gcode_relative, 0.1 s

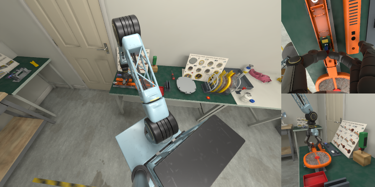R 718 -114 58, -1 3 -100, 58 -81 -3, 2, tips 0 -15 158, 30 95 176, 0 11 160, -30 94 176. Camera 0 164 912, 47 -32 -82, -55 -83 0

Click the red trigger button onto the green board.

G91 G1 X0.0 Y0.0 Z0.0 A0.0 B0.0 C0.0 S5.3
M100 (thumb) 0.0 -0.9 0.0
M100 (middle) 0.0 0.9 -0.1
